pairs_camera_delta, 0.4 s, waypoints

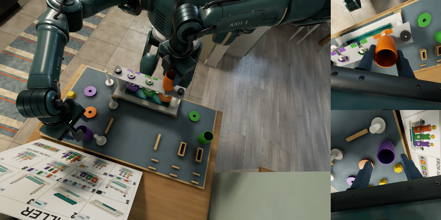R -306 63 523, -14 37 92, -44 81 -39, 62. L 20 -115 532, -15 39 91, 62 75 -22, 44. Base. Camera 1416, 14 -39 -91

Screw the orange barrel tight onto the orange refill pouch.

R: position x=+0 y=+0 z=+0 | L: position x=-2 y=+5 z=+11 rotation rx=-0.1 ry=+0.0 rz=+0.1 grip=-10 | base forward=+0 left=+0 turn_left=+0.0
